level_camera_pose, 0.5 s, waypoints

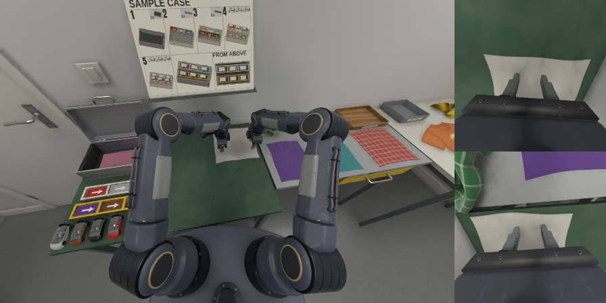R 146 671 582, -2 99 17, 15 17 -97, 44. L -35 670 555, -3 99 17, -15 -17 97, 44. Base. Head 0 52. Camera 705, 0 79 61, 100 0 0
R536668395498599517515517403044 L491667389497599517485483597044 B500500500 E500500

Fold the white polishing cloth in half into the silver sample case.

R535673406500600500516500401044 L490672399500600500484500599044
